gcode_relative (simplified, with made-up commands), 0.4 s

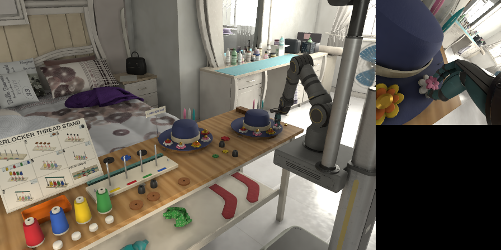R 457 -255 58, -1 -1 -100, 71 -70 0, 29, tips 12 17 104, 20 60 105, 5 58 105. Base. Camera -484 1195 784, 72 -56 -40, -62 -78 -2

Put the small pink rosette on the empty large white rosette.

G91 G1 X-0.5 Y-0.8 Z-4.3 A0.0 B0.0 C0.0 S14.3
